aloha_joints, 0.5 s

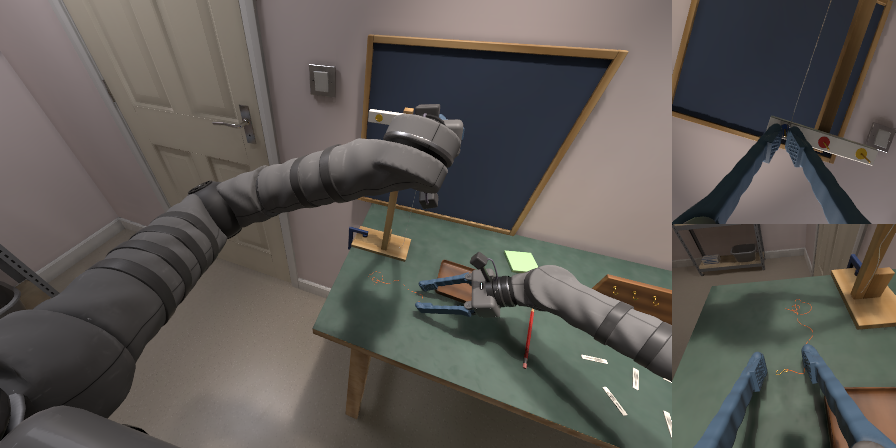R joints 56 50 -80 94 129 -46 121, 528 -93 36, 10 80 -59, 99 -7 7, 46. L joints 75 15 -64 114 45 -113 110, 642 -22 421, 97 -13 -22, 9 98 -15, 6. Camera 100 22 633, 71 19 -68, 26 -97 0
[1.309, 0.270, -1.117, 1.989, 0.786, -1.973, 1.928, 0.05, 0.980, 0.870, -1.395, 1.649, 2.252, -0.808, 2.104, 0.37]

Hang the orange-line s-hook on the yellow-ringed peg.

[1.309, 0.270, -1.117, 1.989, 0.787, -1.973, 1.928, 0.18, 0.980, 0.870, -1.395, 1.649, 2.252, -0.808, 2.104, 0.37]
